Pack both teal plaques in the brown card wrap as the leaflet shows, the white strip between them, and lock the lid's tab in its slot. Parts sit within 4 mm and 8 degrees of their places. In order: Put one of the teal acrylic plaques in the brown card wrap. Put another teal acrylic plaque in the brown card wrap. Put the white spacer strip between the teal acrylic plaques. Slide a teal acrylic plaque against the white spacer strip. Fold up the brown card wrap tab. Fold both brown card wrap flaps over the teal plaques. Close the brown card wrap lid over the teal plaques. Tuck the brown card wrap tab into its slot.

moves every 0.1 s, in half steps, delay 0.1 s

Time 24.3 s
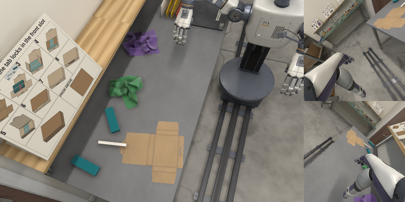C560 R531727478500600500463500407096t515488623i521606624m504606625r487607622l472604602e545713575 L632722394500600500537500593096t515512623i521394624m504394625r487393622l472396602e714713430

hold
R519500508 L508500527
R547500522 L518500567
R573500533 L522498576
R582498538 L515498549
R562500529
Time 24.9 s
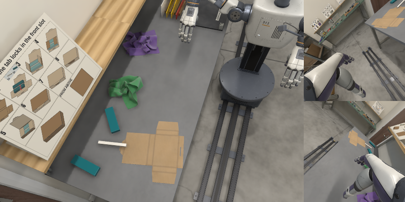C560 R540727482500600500463500407096t515488623i521606624m504606625r487607622l472604602e546715578 L635722405500600500537501593096t515512623i521394624m504394625r487393622l472396602e718713430

R532502513 L499502498
hold
hold
hold
hold
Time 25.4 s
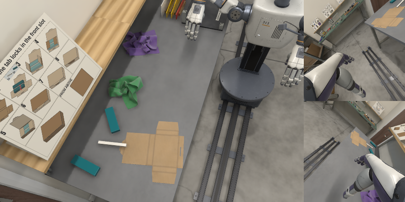C560 R546727485500600500463500407096t515488623i521606624m504606625r487607622l472604602e547716581 L636722405500600500537500593096t515512623i521394624m504394625r487393622l472396602e718713430

B501500498
B504500495
B507500492
B509500489
B512500485
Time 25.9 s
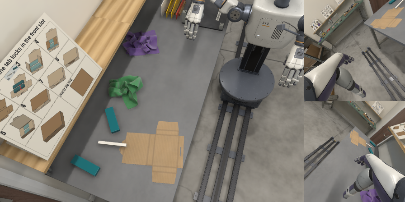C560 R544727485500600500461500408096t515488623i521606624m504606625r487607622l472604602e547716581 L632722404500600500539500592096t515512623i521394624m504394625r487393622l472396602e715713427

B514501482
B517501478
B520501475
B523501472
B527502470
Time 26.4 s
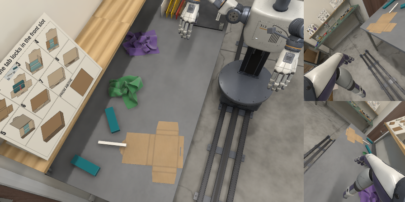C560 R537727487500600500454500411096t515488623i521606624m504606625r487607622l472604602e547716583 L618722399500600500546500589096t515512623i521394624m504394625r487393622l472396602e702713415

B530503467
B533505464
B535506461
B539507458
B542509455
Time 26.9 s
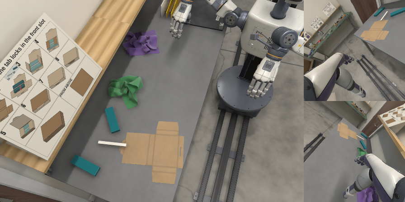C560 R526727489500600500443500418096t515488623i521606624m504606625r487607622l472604602e549716582 L594722390500600500557500582096t515512623i521394624m504394625r487393622l472396602e680713396

B545511453
B548513450
B551516448
B553520447
B556523445
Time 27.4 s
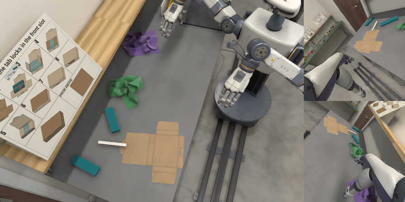C560 R514727490500600500429500430096t515488623i521606624m504606625r487607622l472604602e553716577 L563722381500600500571500570096t515512623i521394624m504394625r487393622l472396602e649713370

B558526443
B560530441
B561533440
B562537438
B562542437
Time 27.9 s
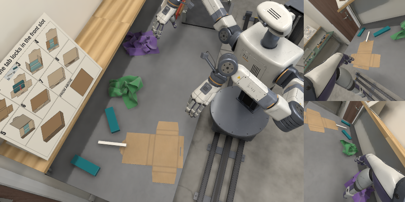C560 R504727487500600500415500447096t515488623i521606624m504606625r487607622l472604602e561716564 L529722370500600500584500554096t515512623i521394624m504394625r487393622l472396602e611713341

B560545437
B559548436
B558552435
B557556435
B555559434
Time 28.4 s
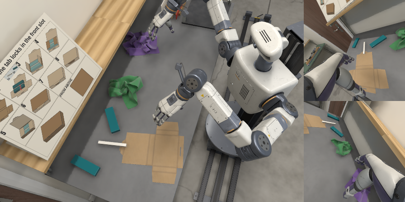C560 R500727480500600500405500467096t515488623i521606624m504606625r487607622l472604602e573716542 L498722360500600500594500533096t515512623i521394624m504394625r487393622l472396602e571713314

B552561434
B549563434
B545565435
B542567434
B538567436
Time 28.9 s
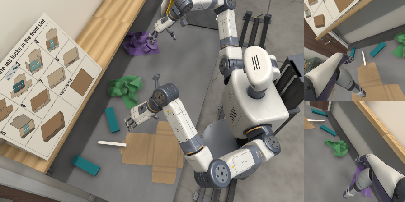C560 R503727469500600500400500491096t515488623i521606624m504606625r487607622l472604602e589716513 L472722354500600500600500509096t515512623i521394624m504394625r487393622l472396602e532713291

B533567437
B529566438
B526566437
B522565439
B518562441
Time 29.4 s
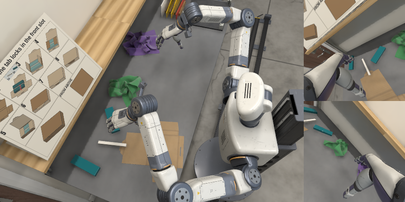C560 R511727456500600500401500513096t515488623i521606624m504606625r487607622l472604602e605716479 L455722350500600500599500487096t515512623i521394624m504394625r487393622l472396602e500713276

B515560442
B511557444
B508555447
B506552448
B504548450
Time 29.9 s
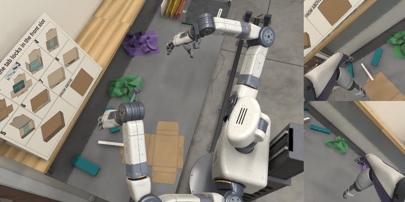C560 R524727443500600500405500533096t515488623i521606624m504606625r487607622l472604602e620716447 L448722351500600500595500467096t515512623i521394624m504394625r487393622l472396602e477713269

B502545453
B500542455
B498538457
B498535460
B498532463
